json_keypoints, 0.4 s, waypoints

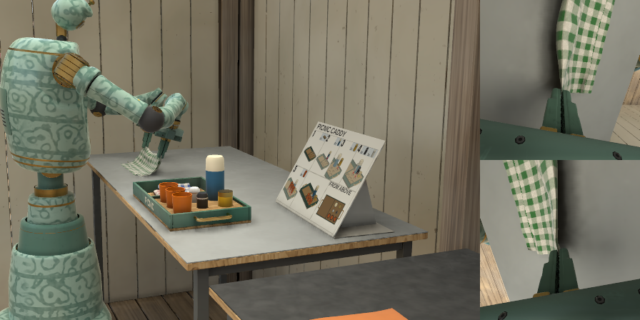R 414 -90 78, -29 13 -95, 96 3 -29, 2. L 417 150 78, -30 -13 -94, -95 5 30, 2. Base. Camera -322 -2605 556, 39 90 -19, 92 -39 0
{"right": {"points": [449.5, -105.1, 192.2, 403.9, -90.4, 81.6, 425.0, -89.7, 75.2]}, "left": {"points": [453.8, 164.9, 191.2, 407.0, 150.1, 81.2, 427.9, 148.9, 74.6]}, "base": [0.0, 0.0, 0.000]}

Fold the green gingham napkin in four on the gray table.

{"right": {"points": [476.5, -104.7, 169.6, 427.1, -90.3, 60.7, 446.4, -89.7, 54.0]}, "left": {"points": [479.8, 164.5, 168.8, 429.1, 149.9, 60.6, 448.2, 148.5, 53.7]}, "base": [0.0, 0.9, 0.000]}
